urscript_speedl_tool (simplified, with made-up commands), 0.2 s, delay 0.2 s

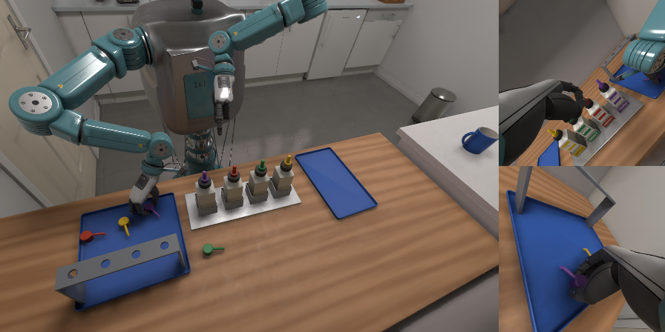R -260 691 403, -1 100 0, -57 0 -82, 20, tips 15 27 125, 24 62 126, 6 63 126. L -41 467 588, 4 98 -21, -19 21 96, 0, tips 33 -78 94, 29 -110 121, 5 -40 64. Base. Camera 710, 7 75 66, 100 -10 0

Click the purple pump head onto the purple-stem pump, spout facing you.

right: speedl(in_tool([0.014, -0.008, -0.088, 0.00, 0.00, -0.69]), a=5)
right: rq_move(244)
right: set_thumb([0.004, 0.013, -0.006])
right: set_index([-0.005, -0.008, -0.004])
right: set_middle([0.000, -0.008, -0.003])
left: speedl(in_tool([0.000, 0.000, 0.000, 0.00, 0.00, 0.00]), a=5)
left: rq_move(255)
left: set_thumb([0.000, 0.000, 0.000])
left: set_index([0.000, 0.000, 0.000])
left: set_middle([0.000, 0.000, 0.000])
set_base([0.000, 0.000, 0.00])
